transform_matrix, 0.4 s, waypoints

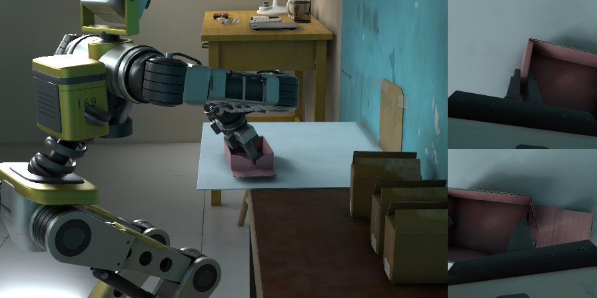R 479 23 30, 49 -7 -87, -18 -98 -2, 0. L 548 170 30, 51 -26 -82, -50 -87 -3, 9. Base. Camera -745 -1535 631, 56 78 -28, 81 -58 -1
right matrix: 0.856 -0.178 0.486 0.479 -0.164 -0.984 -0.072 0.023 0.491 -0.018 -0.871 0.030; gripper: 0.000
left matrix: 0.704 -0.496 0.508 0.548 -0.423 -0.868 -0.261 0.170 0.570 -0.031 -0.821 0.030; gripper: 0.009
base: 0.000 0.000 0.000

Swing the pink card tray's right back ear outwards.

right matrix: 0.859 0.066 0.507 0.488 0.045 -0.997 0.055 -0.019 0.510 -0.025 -0.860 0.027
left matrix: 0.704 -0.494 0.511 0.548 -0.429 -0.868 -0.248 0.171 0.566 -0.044 -0.823 0.028; gripper: 0.007
